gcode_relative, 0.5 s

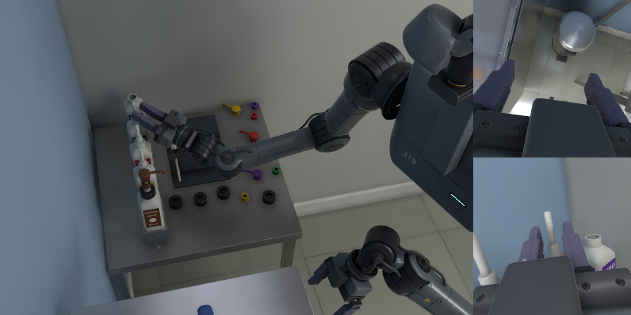R 408 -727 999, 46 -85 27, -88 -48 0, 28. L 350 -3 976, 47 -15 -87, -30 -96 0, 94. Base. Camera 864 371 2243, -36 -51 -78, -81 58 0

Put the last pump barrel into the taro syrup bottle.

T1 G91 G1 X-58.7 Y22.3 Z-37.9 A31.7 B5.1 C-5.9 S28.4
